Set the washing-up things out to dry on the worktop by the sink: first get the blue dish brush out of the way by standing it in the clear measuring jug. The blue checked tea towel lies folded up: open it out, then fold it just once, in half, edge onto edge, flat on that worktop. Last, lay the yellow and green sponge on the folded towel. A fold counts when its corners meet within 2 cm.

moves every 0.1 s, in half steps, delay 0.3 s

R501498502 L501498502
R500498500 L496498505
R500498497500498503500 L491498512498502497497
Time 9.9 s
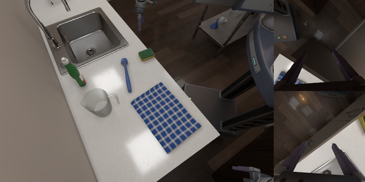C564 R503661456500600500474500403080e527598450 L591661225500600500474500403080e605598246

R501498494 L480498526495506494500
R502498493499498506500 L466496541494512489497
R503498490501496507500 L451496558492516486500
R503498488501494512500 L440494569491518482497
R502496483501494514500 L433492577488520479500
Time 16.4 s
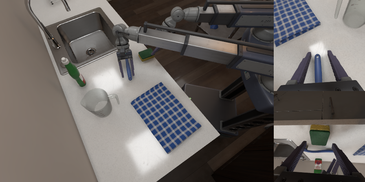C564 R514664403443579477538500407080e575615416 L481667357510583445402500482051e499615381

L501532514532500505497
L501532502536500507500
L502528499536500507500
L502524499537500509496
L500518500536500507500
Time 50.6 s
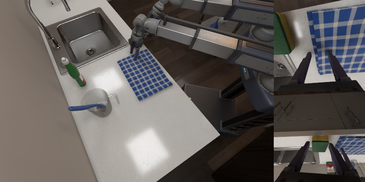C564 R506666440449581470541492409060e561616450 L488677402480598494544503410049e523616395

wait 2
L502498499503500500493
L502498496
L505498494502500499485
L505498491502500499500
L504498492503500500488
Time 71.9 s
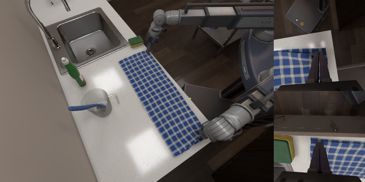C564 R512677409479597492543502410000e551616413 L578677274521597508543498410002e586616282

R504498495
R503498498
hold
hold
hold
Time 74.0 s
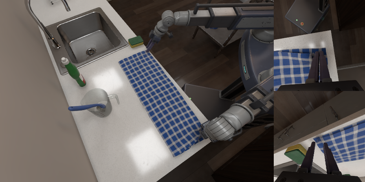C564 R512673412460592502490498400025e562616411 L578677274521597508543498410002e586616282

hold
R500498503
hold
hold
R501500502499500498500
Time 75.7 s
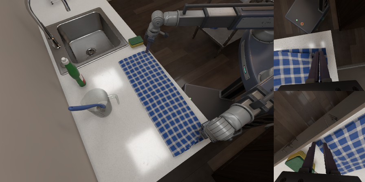C564 R511677414482598503479500402022e548616411 L578677274521597508543498410002e586616282

hold
R500498500500500500492
hold
hold
hold
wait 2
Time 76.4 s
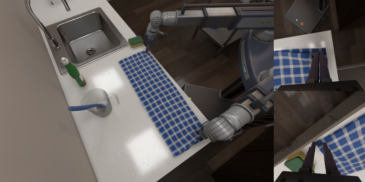C564 R511677414484599503479500402018e546616411 L578677274521597508543498410002e586616282

R500498503500500500494
hold
hold
hold
R501498502500500500495
hold
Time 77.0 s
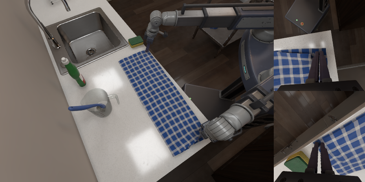C564 R511677414484599503479500402006e546616411 L578677274521597508543498410002e586616282

hold
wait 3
R500498500 L501498502503498500500
R500498500500500503500 L498496501508498501500
R497496500498500507500 L497496500515498503500
R496494498497500510500 L498494497521498507500
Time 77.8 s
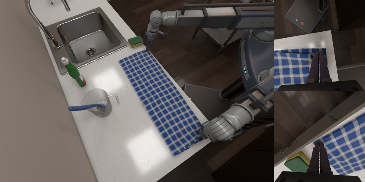C564 R511677414484599503479500402002e546616411 L578677274521597508543498410002e586616282

R494494499494500512500 L496494495524496514500
R494492499493500513500 L496492495524496522500
R494490499491500515500 L496490495522496528500
R493490498491498515500 L494488495520494532500
R492486496491498517500 L492484493517494535500
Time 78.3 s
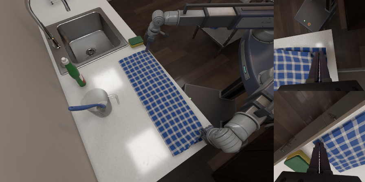C564 R510677413477597500479496402002e549616412 L577676273514596524545515412002e588616274

R488482494489498521500 L491480492514494535500
R487474493489500529500 L489476489514494535500
R485468494492500532500 L487472487516494533500
R485466494493500531500 L487470487516494528500
R486468495492500526500 L490472490514496522500
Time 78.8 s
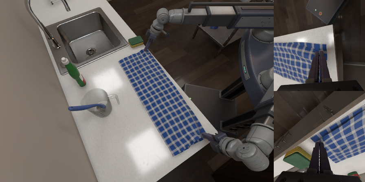C564 R508674412463593492482485403002e555616415 L575673271486591539541541419002e600616265

R490476497495500519500 L492478493510498513500
R494484499497500512500 L496486495508500507500
hold
hold
hold
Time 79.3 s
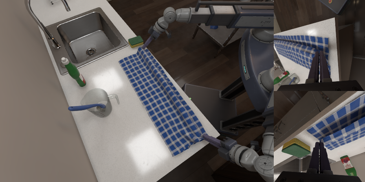C564 R505667411444582488486476404002e565616417 L573667268468581549534558426002e608616258

hold
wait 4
R498496501497500502500 L497496500501498504500
R494492499495498504500 L496492498501498507500
R490486497491496507500 L492486496499496516500
R485480494486496511500 L487478493500494523500
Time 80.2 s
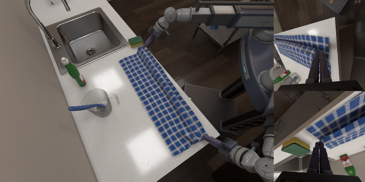C564 R505666410443581488486476404002e566616417 L573666268468581550534559426002e608616257

R478472492483496513500 L479472489498490530500
R473466488482496516500 L473468485494490535500
R465460484484496522500 L465460481494488538500
R457454480487498525500 L457456478495488539500
R445448475489500529500 L448450472495488539500
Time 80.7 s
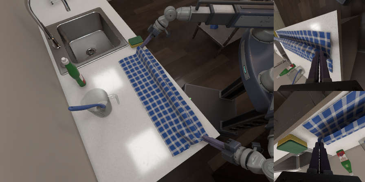C564 R502663409438575479491466406002e566616420 L570663267454575548528563427002e613616257

R435442469488500530500 L439444467497488538500
R426440464488500530500 L428440462504492535500
R421440463489500529500 L420440459509496531500
R415446459490500526500 L416444457510498525500
R412450459490500523500 L413450456510500523500
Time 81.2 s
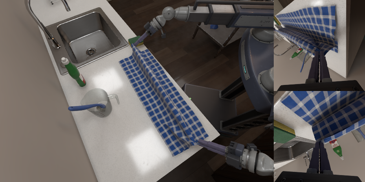C564 R490652403424558470501455411002e562616420 L558652260428558539514567427002e617616257

R412458459492502519500 L413458456509500518500
R412464459494502515500 L411464458508500514500
R410470456494500512500 L410470456507500512500
R411476458496500511500 L410474456505500509500
R411484458 L412482455502498506500
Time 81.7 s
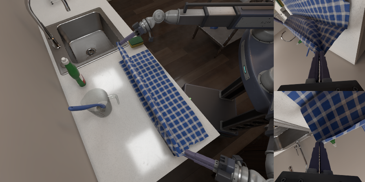C564 R469640393414538467511449414002e548616413 L537640250418538542500574432002e603616244

R414490458 L413490456
R422496462 L422496462
R437498471 L438498469
R455498482 L457498480
R474498490 L476496488
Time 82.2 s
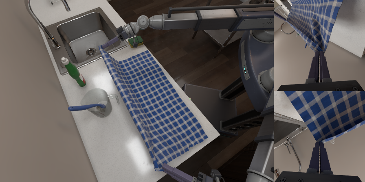C564 R446635382411531466514448416002e527616404 L514635239415531543495576435002e583616231

R489498496 L491496495500500500500
hold
hold
hold
hold
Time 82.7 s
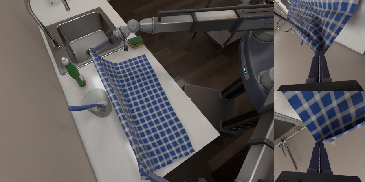C564 R435636377411531466514448416002e516616400 L504636234415531543495576435002e573616226

R502498503500500500500
hold
hold
hold
hold
hold
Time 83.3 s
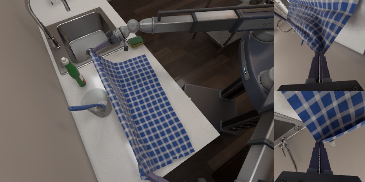C564 R435636377411532466514448416002e516616399 L504636233415531543495576435002e573616226

hold
R506496505497498500500 L506496505
R515496509493496498500 L512496506
R525498513488492494500 L522496508498500501500
R535498516483488491500 L529496511
R543498520477482487500 L537498515497500500500
R554498524475480484500 L542500515497500500500
R568500528478484484500 L554500521496502498500
R584504533485490484500 L565504525494502499500
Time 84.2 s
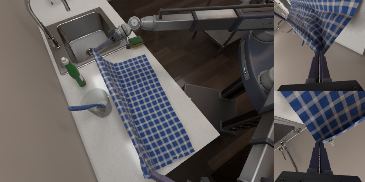C564 R440636378414532459516441421002e518616405 L507636235415531543495576435002e576616227

R592516537495496486500 L571514529492502493500
R592528537503498485500 L571526529490502490500
R585542535510500480500 L566540527487502483500
R583552535514502476500 L565550525484502477500
R581556533516502475500 L565556525485502474500
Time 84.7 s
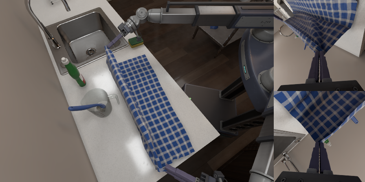C564 R457637385424535445516428433002e530615418 L521638240416535542496573432002e589615233

R583558535516502472500 L564556527484502472500
R581560536518502471500 L564558527482502471500
R583562535518502468500 L564560527481502469500
R577562531520502467500 L562560525483504465500
R571558529519502465500 L556556523489506463500
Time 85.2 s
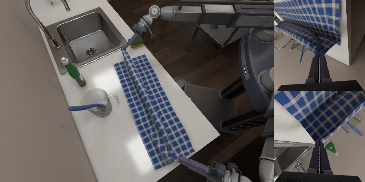C564 R478650393432554450502434425002e546616422 L537650246425554538507564423002e599616242

R560550525512498463500 L546548517496510462500
R549540520505494464500 L537538515503510462500
R535530516500494467500 L527528512504510466500
R527522512501494472500 L523522510504508472500
R519514508501496479500 L516514508500506480500
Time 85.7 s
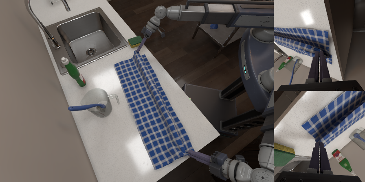C564 R497664400451577460484447417002e553616423 L552664251446577534520551416002e601616250

R513508507502498486500 L509508505499502488500
R506504505 L504502502498500494500
hold
L501498502
L501498502500500500500
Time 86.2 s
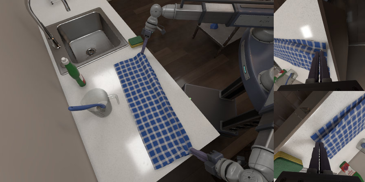C564 R504670403470586459477452416002e547616426 L557670253466586538525547416002e594616249

hold
R501500502502500499500
R504502502503500498500 L503502500498500497500
R507506502506500495500 L507506502494500495500
R511512504509500493500 L510512503490500490500
R512518506515500491500 L511516504486500488500
